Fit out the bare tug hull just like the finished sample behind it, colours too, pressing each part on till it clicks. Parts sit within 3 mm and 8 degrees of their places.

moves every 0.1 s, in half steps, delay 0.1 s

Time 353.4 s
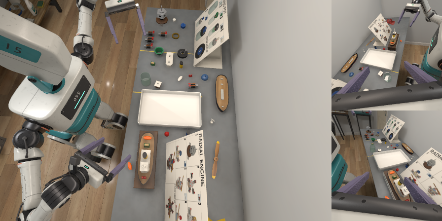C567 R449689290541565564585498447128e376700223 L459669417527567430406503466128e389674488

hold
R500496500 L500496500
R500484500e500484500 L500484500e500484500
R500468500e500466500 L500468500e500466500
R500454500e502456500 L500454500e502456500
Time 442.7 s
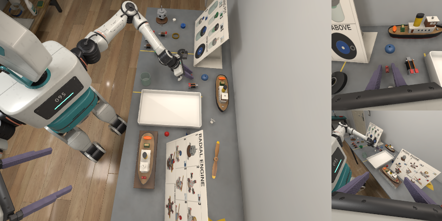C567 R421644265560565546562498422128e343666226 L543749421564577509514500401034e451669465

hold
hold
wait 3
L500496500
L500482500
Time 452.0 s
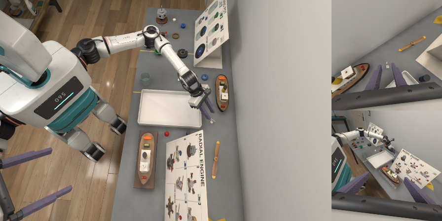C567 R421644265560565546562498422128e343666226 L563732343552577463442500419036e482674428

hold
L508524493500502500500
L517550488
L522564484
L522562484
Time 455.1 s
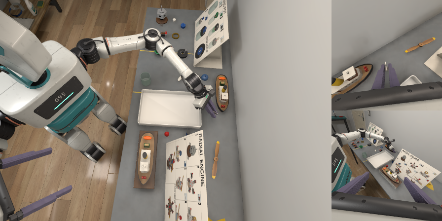C567 R421644265560565546562498422128e343666226 L571735347556576467449500414013e483675424

L549454580500464500500
L550452582500462500500
L548456576500464500500
L543462570502468499500
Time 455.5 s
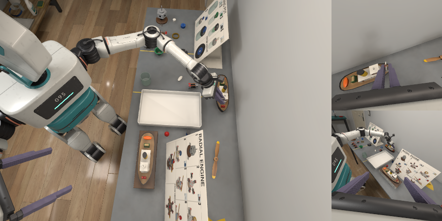C567 R421644265560565546562498422128e343666226 L582725364562577483474499403013e483672425

L532482555501476497500
L521502537501482497500
L511516519
L504518505500498500500
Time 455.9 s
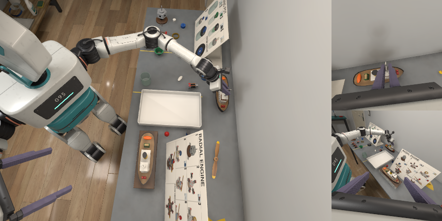C567 R421644265560565546562498422128e343666226 L588722375565576494491500400013e484671423

L500512500
hold
hold
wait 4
L502508499500498500500
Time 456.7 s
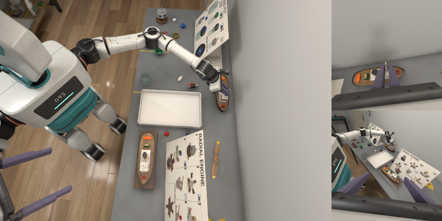C567 R421644265560565546562498422128e343666226 L589724375565576494490500400013e484672423

L502516499
L500518500
L500516500
L500512500
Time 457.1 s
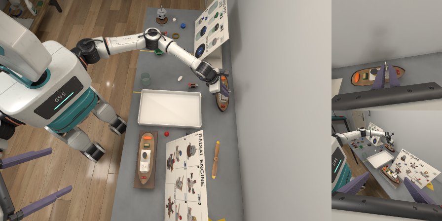C567 R421644265560565546562498422128e343666226 L589727375565576494491500400013e484673422

L500510500
L500512500
L500514500
L500524500501500502500
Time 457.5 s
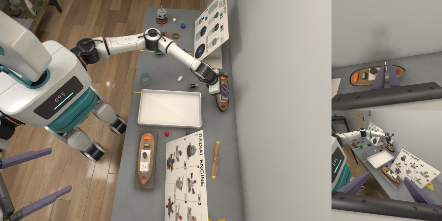C567 R421644265560565546562498422128e343666226 L589729375565576494491500400013e484674422

L500536500
L500544500
L501550502
hold
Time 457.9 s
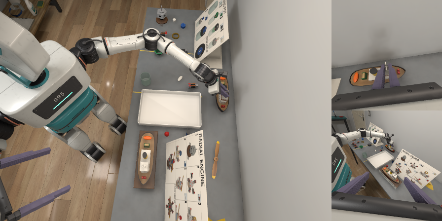C567 R420644265561565546562498422128e343666226 L588730375566575494492500400013e484674422

L499534503
L499518503e502494495
L499502503
L499496503
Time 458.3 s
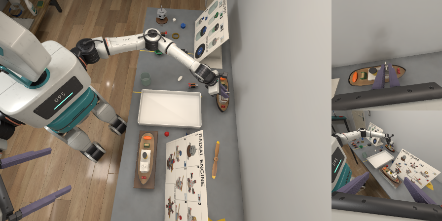C567 R420645265560565546562498422128e343666226 L589731374565575494491500400013e484674422

L499492503
hold
L500492500
hold
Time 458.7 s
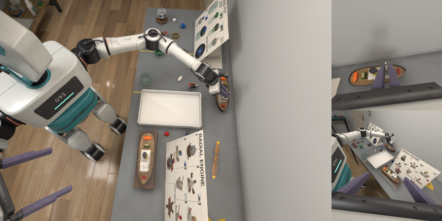C567 R421644265560565546562498422128e344666226 L589730375564577494491500400013e484673422

hold
hold
L497498499
L498502501502500499510
L498502501502500499507
